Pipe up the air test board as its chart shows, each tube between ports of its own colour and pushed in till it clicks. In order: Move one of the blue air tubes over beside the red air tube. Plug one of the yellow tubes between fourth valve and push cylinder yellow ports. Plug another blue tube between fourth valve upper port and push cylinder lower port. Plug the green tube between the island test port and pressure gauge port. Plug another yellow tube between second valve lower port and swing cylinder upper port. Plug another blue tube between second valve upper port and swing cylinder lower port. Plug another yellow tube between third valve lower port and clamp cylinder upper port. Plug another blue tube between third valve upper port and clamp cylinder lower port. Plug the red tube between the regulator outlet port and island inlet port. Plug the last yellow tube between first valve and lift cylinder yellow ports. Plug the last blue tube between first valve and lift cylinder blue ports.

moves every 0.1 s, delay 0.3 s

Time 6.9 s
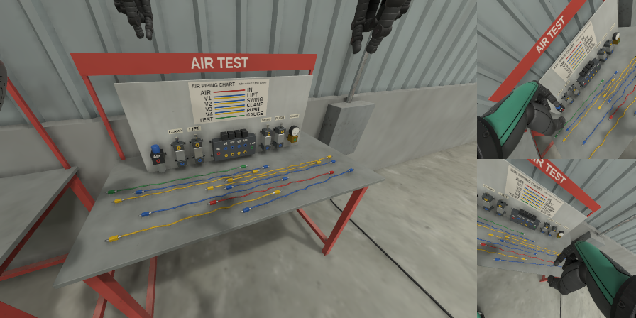C533 R555495336500600500500500600013t515527624i515566625m506543574r490540566l479539559e602507275 L447488365501600500500500400013t515473624i515435625m506456574r490460566l479461559e426504290 E500530

hold
L500501501
L499506504
L497513508500501501500
L496519513500502502500
L495525516e498520508
L493532519501502502500e495527510
L491538521501502502500e494532510
L488543522501502502500e491534508
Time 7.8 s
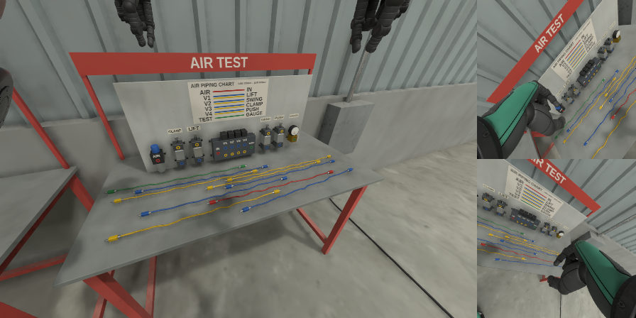C533 R555495336500600500500500600013t515527624i515566625m506543574r490540566l479539559e602507275 L445494369499600500499500400013t515473624i515435625m506456574r490460566l479461559e425509293 E500530

Re500500500 L486549521501502503500e492539508
L483553520501502503500e492543506
L480558519501501504500e491546503
L476561517502501505500e488547499
L473563513502500505500e488549495
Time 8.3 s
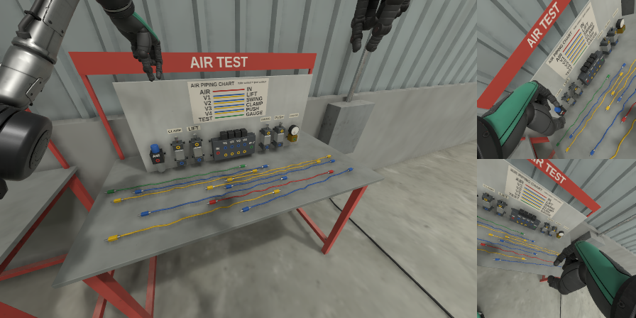C533 R555494336500600500500500600013t515527624i515566625m506543574r490540566l479539559e602507275 L439517380494600502495501400013t515473624i515434625m506456574r490460566l479461559e421528297 E500530

L469564508502499506500e489551491
L465565503502499507500e489552486
L462565498502498509500e489551482
L459563493502498510500e488548477
L458560488501498511500e489546474
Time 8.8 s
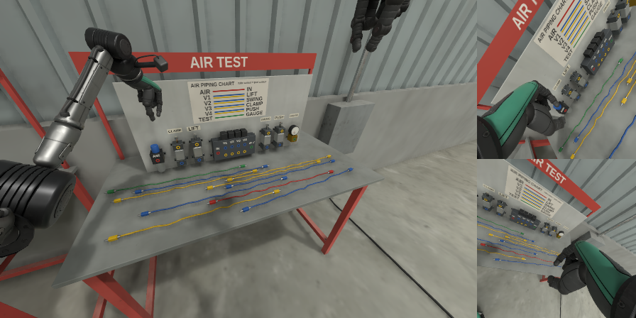C533 R555495336500600500500500600013t515527624i515566625m506543574r490540566l479539559e602507275 L427546387486599504494504400013t515473624i515434625m506456574r490460566l479461559e416549295 E500530

L456555482501497512500e489542470
L456551478500497514500e489538468
L455544474500497515500e489533466
L457540471499498515500e491530465
L458532470499498515500e491525465
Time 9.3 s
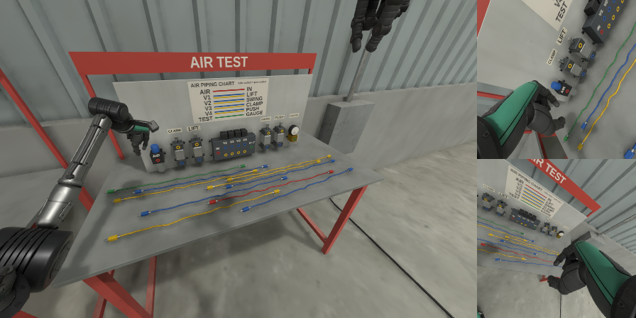C533 R555495336500600500500500600013t515527624i515566625m506543574r490540566l479539559e602507275 L405578382468595506497506400013t515473624i515434625m506456574r490460566l479461559e410574282 E500530

L462526470499498515500e491520466
L465521470498498515500e492516467
L469516472498499514500e493513470
L474512474498500513500e494510473
L478508477498500511500e495508476
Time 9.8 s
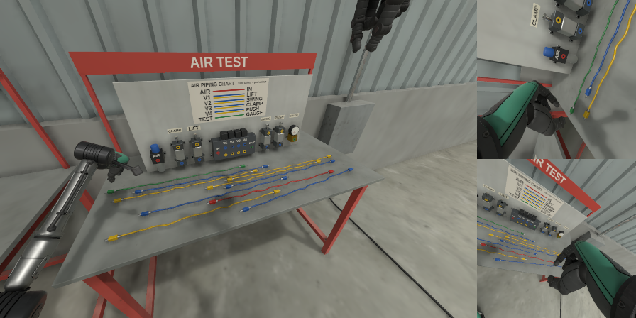C533 R555494336500600500500500600013t515527624i515566625m506543574r490540566l479539559e602507275 L379598366442581504500504400013t515473624i515434625m506456574r490460566l479461559e404590261 E500530

L481504481498500510500e496505481
L486503485498500508500e497503485
L490502489498500506500e498502489
L494500493
hold
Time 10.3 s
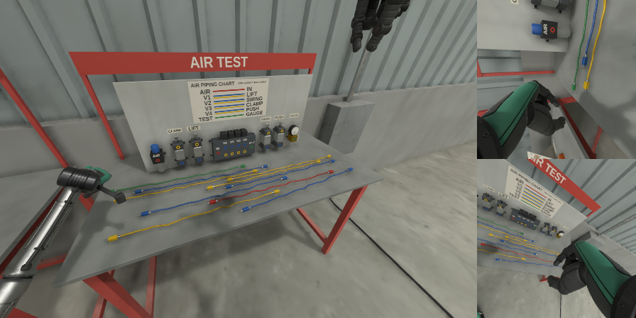C533 R555494336500600500500500600013t515527624i515566625m506543574r490540566l479539559e602507275 L367602355427569502499502400013t515473624i515434625m506456574r490460566l479461559e401594250 E500530

L500500499500500501500
hold
hold
hold
hold
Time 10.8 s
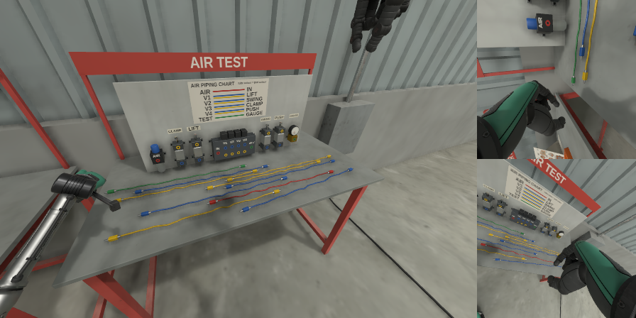C533 R555495336500600500500500600013t515527624i515566625m506543574r490540566l479539559e602507275 L364602351424564501499500400013t515473624i515434625m506456574r490460566l479461559e401594247 E500530

R499501500500500501500
R497502500500499502500
R494504501500498503500
R492505501500497504500e500509506
R490506501500496505500e500512507
R489508501499495506500e500513507
R488509501499495508500e501515507
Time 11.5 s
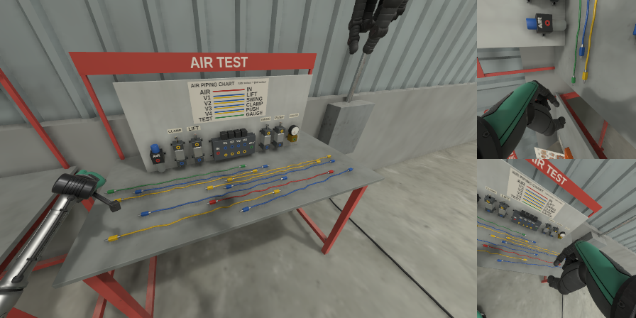C533 R554495337498600500499500600013t515527624i515566625m506543574r490540566l479539559e603508275 L364603351423564501499500400013t515473624i515434625m506456574r490460566l479461559e401594247 E500530

R487509501499494509500e501518508
R487509500499494510500e501520508
R487510499499494512500e502522507
R488510499499495513500e502525507
R489509498499495514500e502526506
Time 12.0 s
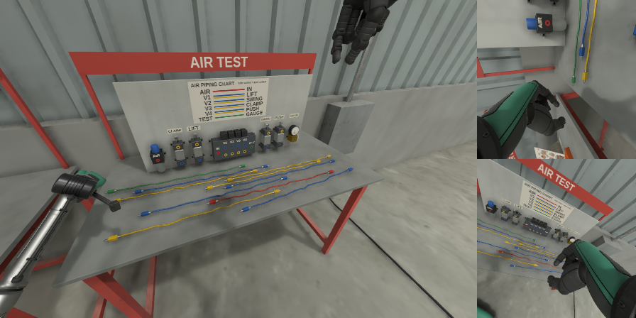C533 R547500337486599499490500599013t515527624i515566625m506543574r490540566l479539559e603515279 L364602351423564501499500400013t515473624i515434625m506456574r490460566l479461559e401594247 E500530

R488509498498495516500e502529505 L500500500e499501501
R485508500498495520500e501532505 Le500500501
R475504502498495525500e498533505
R462502505497497531500
R453497507495497537500
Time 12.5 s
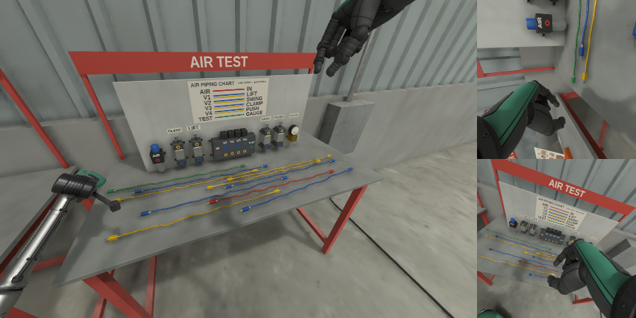C533 R539504336459591494480498598013t515527624i515566625m506543574r490540566l479539559e604531283 L364602351423564501499500400013t515473624i515434625m506456574r490460566l479461559e401594247 E500530

R451491506492497540500e492535504
R455486504489497541500e492532502
R463482502486497542500e491532501
R473478501484497544500e490534499
R483476502482496546500e490535497
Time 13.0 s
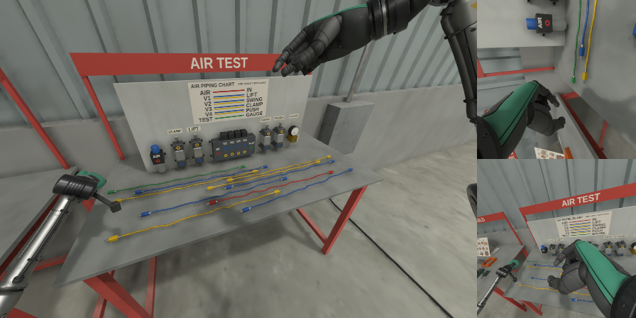C533 R519503339419556485477492597013t515527624i515566625m506543574r490540566l479539559e601547285 L364603352423564501499500400013t515473624i515434625m506456574r490460566l479461559e401595247 E500530

R495476504480496547500e489536494
R507479507478495548500e488536492
R519482509477495549500e488536489
R529489513476494549500e487536487
R536498516476494549500
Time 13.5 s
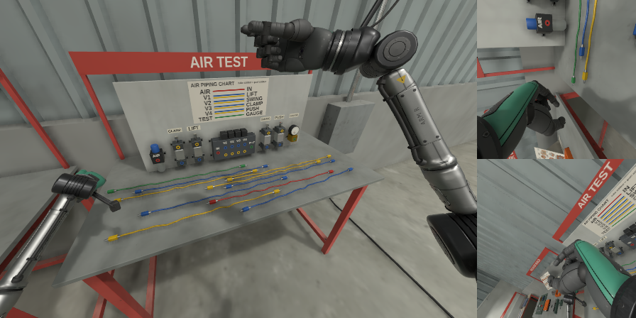C533 R507488340406476474473502596013t515527624i515566625m506543574r490540566l479539559e596563284 L364602351423564501499500400013t515473624i515434625m506456574r490460566l479461559e401594247 E500530

R539509520477494549500
R537519520478494547500e481531487
R530529519479495545500e482525488
R523537516481495544500e481521490
R517543513483496543500e477521491
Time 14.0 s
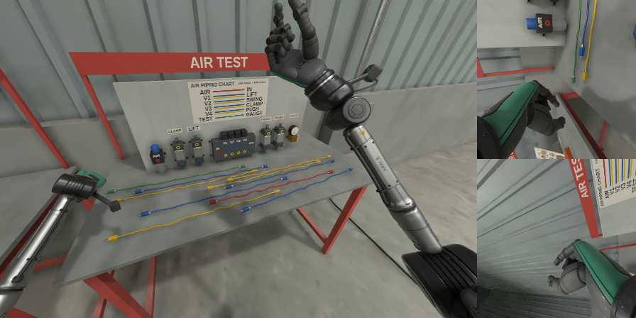C533 R525482348463407493457511589013t515527624i515566625m506543574r490540566l479539559e589581278 L364603351423564501499500400013t515473624i515434625m506456574r490460566l479461559e401594247 E500530

R513548509484497541500e476519491
R510552504485498540500e477517491
R508555500487499539500e478516490
R508558496487500538500e479515489
R509562493487502537500e481514487
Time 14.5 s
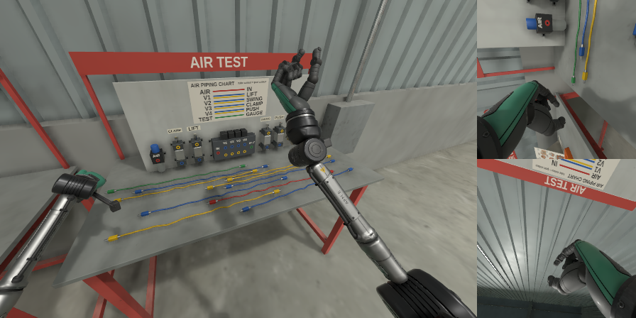C533 R541505358544415528444499583013t515527624i515566625m506543574r490540566l479539559e577595271 L364603351423564501499500400013t515473624i515434625m506456574r490460566l479461559e401594247 E500530

R511566490486503537500e484513486
R512569488486504538500e487512485
R513571486486506537500e490511484
R512571483486508535500e492510483
R510569479486509533500e494509483
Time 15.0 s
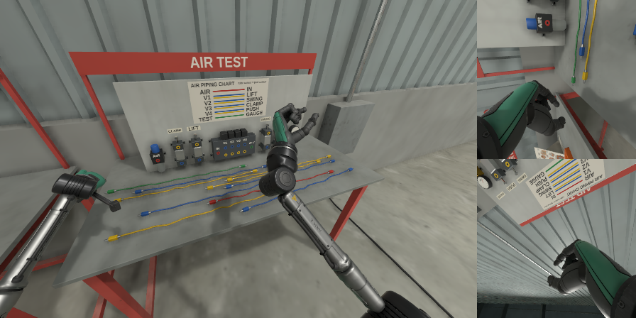C533 R548536356583462541451484586013t515527624i515566625m506543574r490540566l479539559e570601265 L364603351423564501499500400013t515473624i515434625m506456574r490460566l479461559e401594247 E500530

R508564476486510530500e495508483
R505557474487511526500e496507485
R502549473488511523500e497505487
R501541474489511519500e497504488
R500534476491510515500e497504489
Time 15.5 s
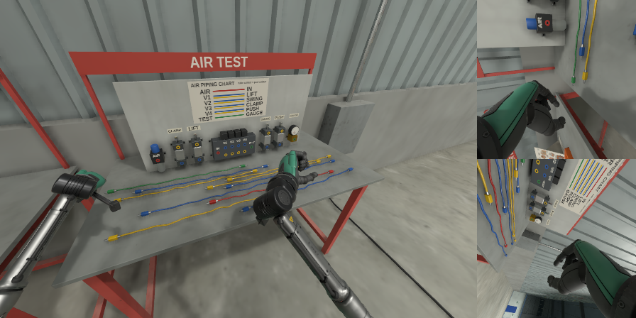C533 R554576345592527529475483595013t515527624i515566625m506543574r490540566l479539559e567606255 L364602351423564501499500400013t515473624i515434625m506456574r490460566l479461559e401594247 E500530

R499527479492508512500e498503491
R499521483494507510500e499503494
R499514487495505507500e499501496
R500509492497503504500
R500503497499502502500
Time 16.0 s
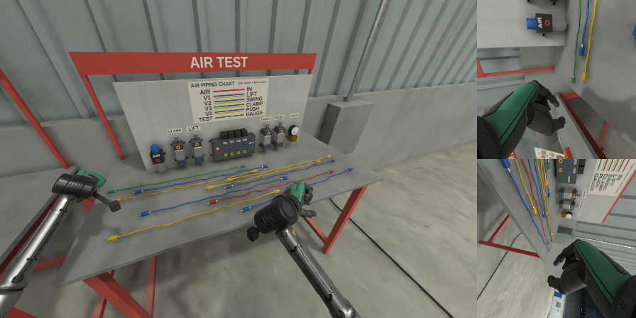C533 R554598331581558506496495600013t515527624i515566625m506543574r490540566l479539559e566608249 L364603351423564501499500400013t515473624i515434625m506456574r490460566l479461559e401594247 E500530

R500501499
hold
hold
hold
B504497503
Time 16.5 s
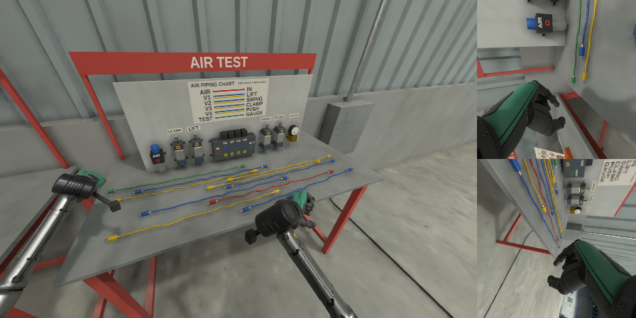C533 R554603327576564499502500600013t515527624i515566625m506543574r490540566l479539559e566609247 L364603351423564501499500400013t515473624i515434625m506456574r490460566l479461559e401594247 E500530

B509492507
B516486512
R503502503499500500500 B521481517
B528476522
B532472525
B537468528
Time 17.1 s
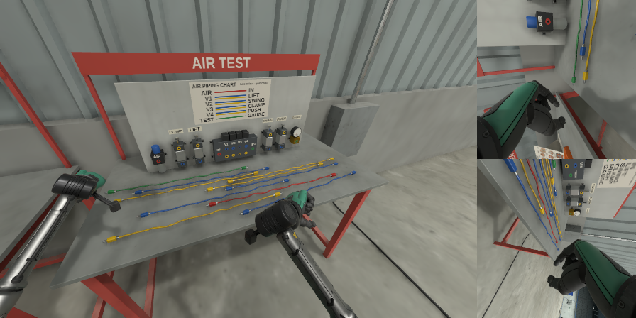C533 R554602328577564499502499600013t515527624i515566625m506543574r490540566l479539559e566609246 L364603352423564501499500400013t515473624i515434625m506456574r490460566l479461559e400595247 E500530

R500500501 B540466531
B543464534
B545462535
B546461535
B545462535
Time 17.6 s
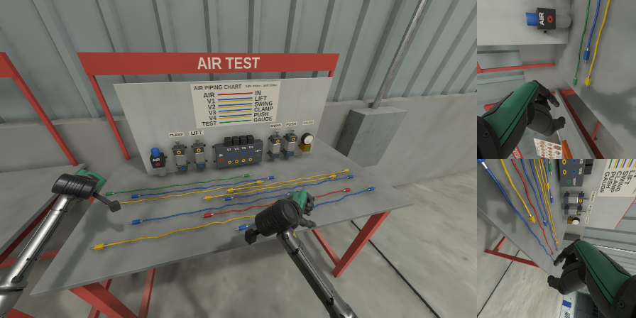C533 R554603328577564499502500600013t515527624i515566625m506543574r490540566l479539559e564609245 L364602352423564501499500400013t515473624i515434625m506456574r490460566l479461559e399595246 E500530

B543463534
R499499499 B541465532
B538468530
B534471527
B530474523
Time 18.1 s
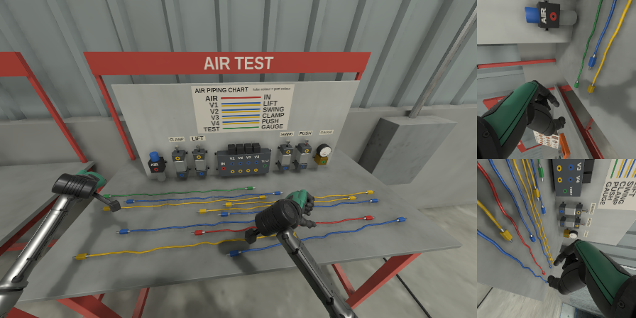C533 R554603327577564499502500600013t515527624i515566625m506543574r490540566l479539559e564609244 L364603351423564501499500400013t515473624i515434625m506456574r490460566l479461559e399594246 E500530

B524479518
B518484514
B511490509
B505495504
hold
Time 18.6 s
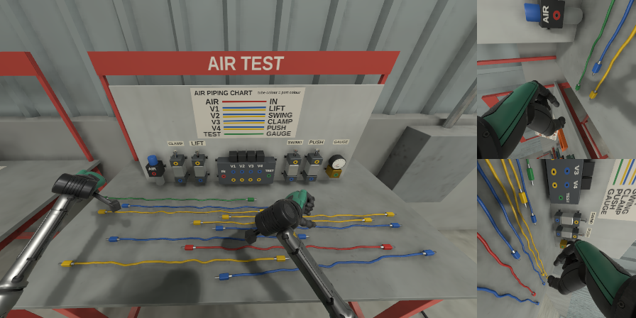C533 R554603327577564498502500600013t515527624i515566625m506543574r490540566l479539559e564609245 L364603351423564501499500400013t515473624i515434625m506456574r490460566l479461559e399594246 E500530

hold
hold
hold
R500511500
R500522499
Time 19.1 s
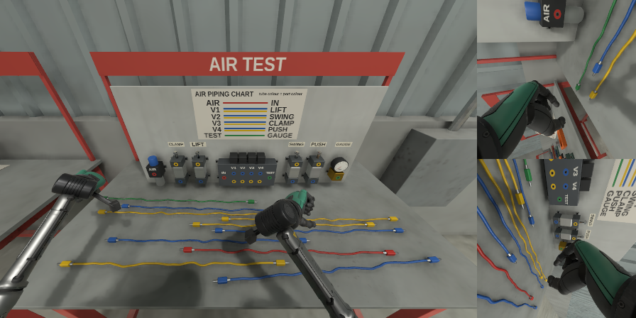C533 R554602327577564499502500600013t515527624i515566625m506543574r490540566l479539559e566609248 L364603352423564501499500400013t515473624i515434625m506456574r490460566l479461559e401594247 E500530

R499526498
R499524498
R500519499
R500513499
R500507500
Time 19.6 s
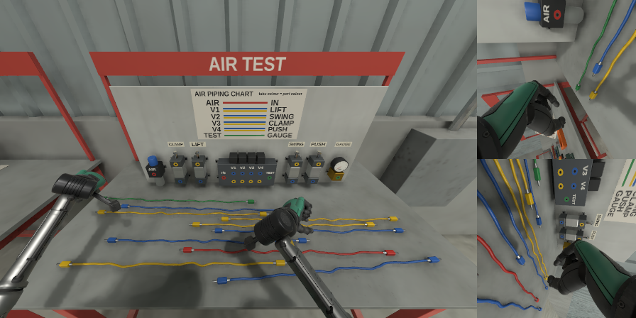C533 R554612327577564499502500600013t515527624i515566625m506543574r490540566l479539559e567610243 L364603351423564501499500400013t515473624i515434625m506456574r490460566l479461559e401594247 E500530

hold
hold
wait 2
R499514501
R499528502
R499534502
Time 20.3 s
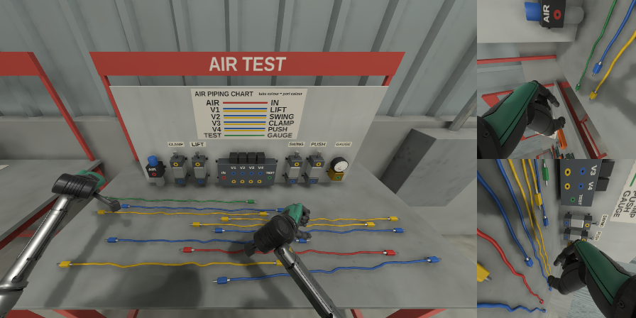C533 R554616327577564499502500600013t515527624i515566625m506543574r490540566l479539559e567610241 L364603351423564501499500400013t515473624i515434625m506456574r490460566l479461559e401594247 E500530

R500532501t500503500i500499500
R500526500t500505500i500497500
R500518500t500505500i500496500
R500509500t500504500
Rt500504500i500496500
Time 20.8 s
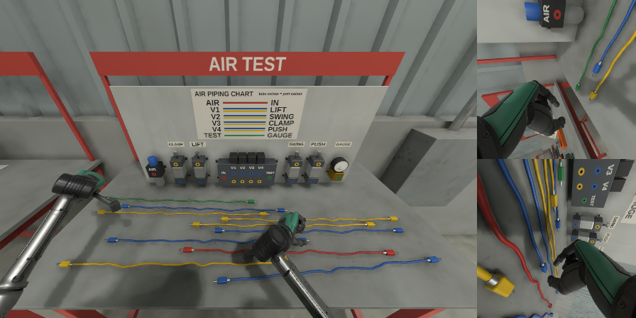C533 R553628328577564498502500600012t515528624i515566625m506543574r490540566l479539559e567611238 L364603351423564501499500400013t515473624i515434625m506456574r490460566l479461559e401594247 E500530

Ri500496500
Rt500504500i500496500
Rt500503499i500497499
Rt501510496i502490496m500500498r500500498l500500498
R501499500t502517493i503483493m500500497r500500497
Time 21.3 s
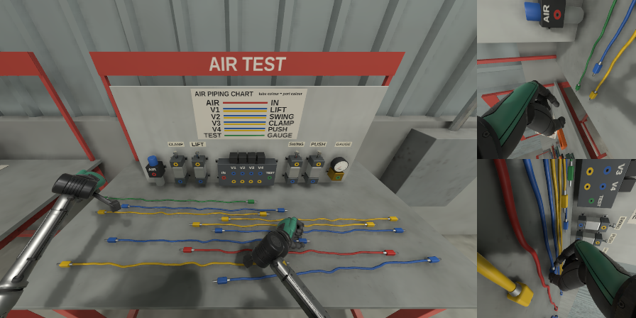C533 R553633328577564499502500600004t515534624i515561625m506543574r490540566l479539559e568611237 L364603351423564501499500400013t515473624i515434625m506456574r490460566l479461559e401594247 E500530

R508494500t502519493i503482493m500500497l501500497
R516490500m500500497r500500497
R529491500m500500497r500500497l501501498
R539494500m500500497r500500497l500500498e527494492
R546497500m500500497r500500497l500500498
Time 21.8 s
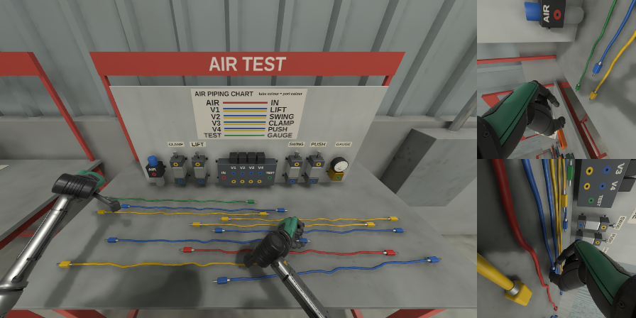C533 R556632328577564499502500600001t515535624i516559625m506544571r490540563l479540557e570610236 L364603351423564501499500400013t515473624i515434625m506456574r490460566l479461559e401594247 E500530

R549498500
R550499499m500500497r500501497l500501498
R550499500
R548500500m500500497l500501498
R546501500m500500497r499501499
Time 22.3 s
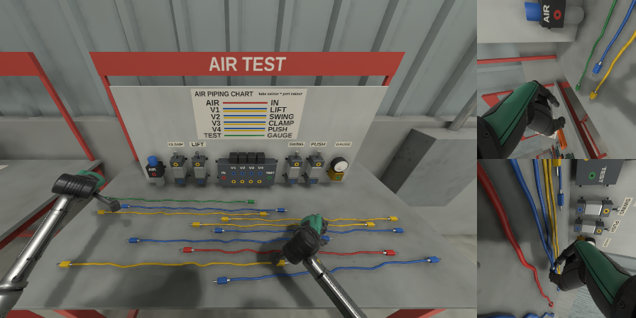C533 R575630328577564499502500600001t515536624i516559625m506544568r491540559l479540554e581607232 L364603351423564501499500400013t515473624i515434625m506456574r490460566l479461559e401594247 E500530

R540502500
R532504500
R521506500m500501499r500502499l500501499
R513508499t501513495i502487495r500501499
Rt501505499i501496499m500500501r500499500l501500500
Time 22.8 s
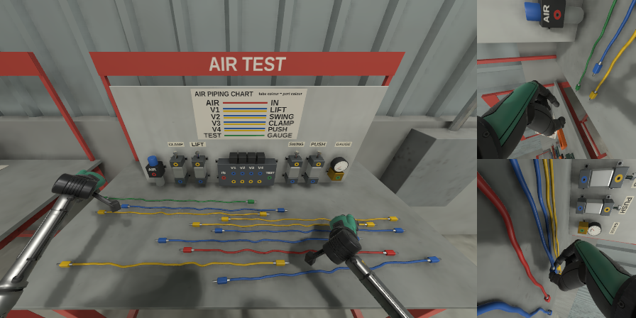C533 R601631327577564499502500600001t515536624i516559625m506544563r490541557l478541551e595601224 L364603351423564501499500400013t515473624i515434625m506456574r490460566l479461559e401594247 E500530

R501501500500500500500t500499500i500501500m500499501r500499501l500499501
Rt500499500i500501500
R500500500t500498500i500501500
Rt500498500i500502500
Rt500496500i499504500
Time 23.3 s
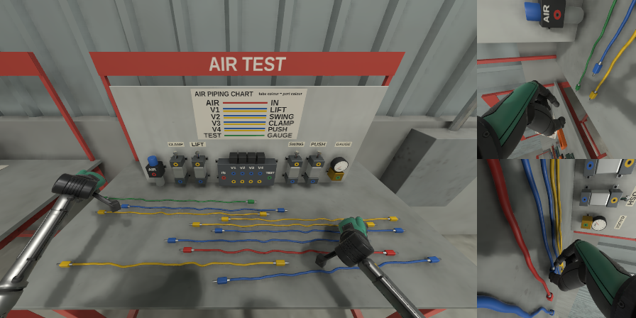C533 R606633327577564499502500600003t515534624i516560625m507544563r490541556l478541551e596600223 L364603351423564501499500400013t515473624i515434625m506456574r490460566l479461559e401594247 E500530

hold
Rt500497500m500501504r500498503l501498502
Rt500498500i500501500m500499504r500499506l501498503
Rt500498500i500501500m500499508l501499505
Rr500500503
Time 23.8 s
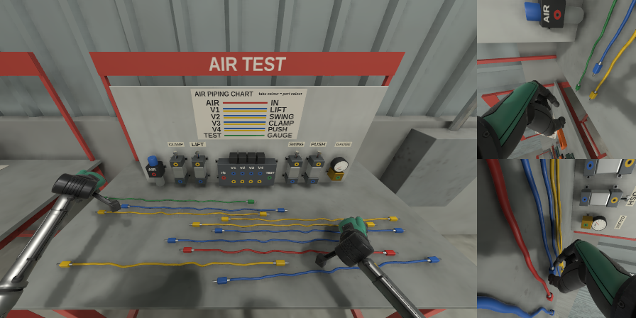C533 R606633327577564498502500600009t515530624i515564625m507544563r490541557l478541552e596600223 L364603351423564501499500400013t515473624i515434625m506456574r490460566l479461559e401594247 E500530

Rr500500502l501499503
Rm500500502r500500502l500500502
Rm500500502r500500502l500500502
R500497500r500500502
R499486500m499501501l500500501 L500501501
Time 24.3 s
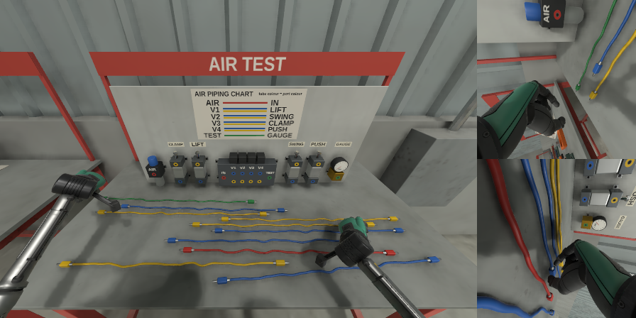C533 R606633327577564498502500600012t515528624i515566625m507543572r490540564l479539558e596600223 L364603351423564501499500400013t515473624i515434625m506456574r490460566l479461559e401594247 E500530

R497472501e506496507 L500503502
R488463505497500502500m500501501 L500505503
R476461509494501504500 L500506503
R464467513492501506500 L500507504
R456473516492501508500 L499508504
R452479517494501510500 L499507504
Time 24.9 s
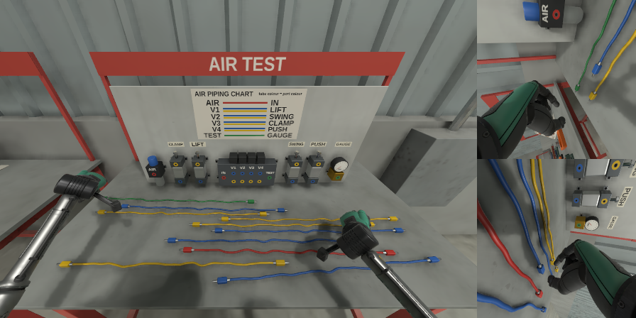C533 R602621329575566497502502600012t515528624i515566625m506544574r490540566l478539559e596600230 L364604352423564501499500400013t515473624i515434625m506456574r490460566l479461559e401595248 E500530

R451482517498501510500 L500507504
R451484516504501508500 L500506504
R450485515509501505500 L500506504
R449487515512501502500 L500506503
R449488516513501500500 L500507503
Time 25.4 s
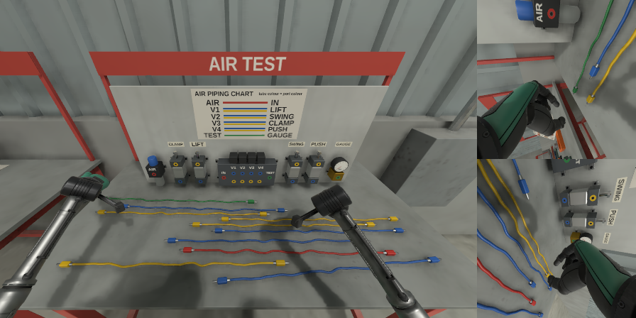C533 R581610336565575490502512599013t515528624i515566625m507544574r490540566l478539559e585603248 L364608354423564501499500400013t515473624i515434625m506456574r490460566l479461559e402595248 E500530

R449490516512501498500 L500506504
R448492516510501495500e471495523 L500506504
R447494517505501493500e466490528 L500507504
R447497518499501491500e460486530 L500507504
R449505518494501491500e457483527 L499507504
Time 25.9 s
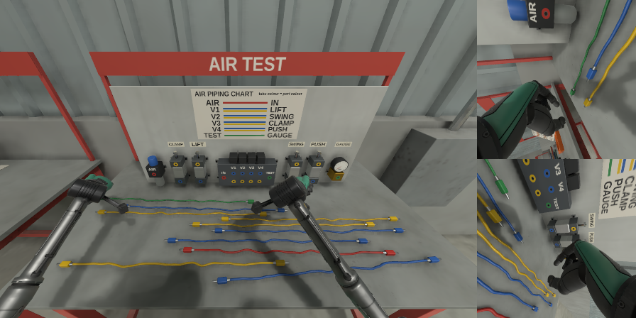C533 R551603346564577504504491600013t515528624i515566625m507544574r490540566l478539559e566603262 L364611357423564501499500400013t515473624i515434625m506456574r490460566l479461559e403595250 E500530

R455514516492500492500e464481525 L499507504
R470525510493499494500e481485517 L500505503
R487532504495500497500e496492509 L501504502
R498530501497500499500e505497504 L501502501
R501522500e505500501 L501502501
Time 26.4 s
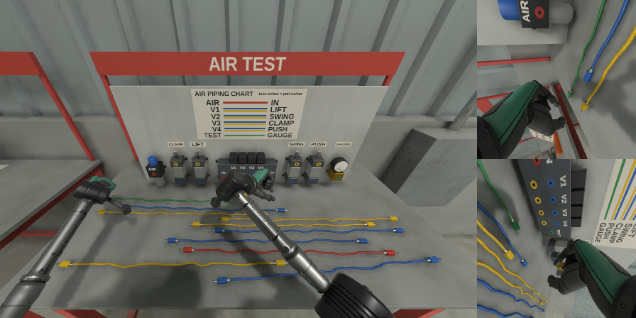C533 R527604354574567500504495600013t515528624i515566625m507544574r490540566l478539559e550596273 L364615358423564501499500400013t515473624i515434625m506456574r490460566l479461559e405596251 E500530

R501511500
hold
hold
hold
hold
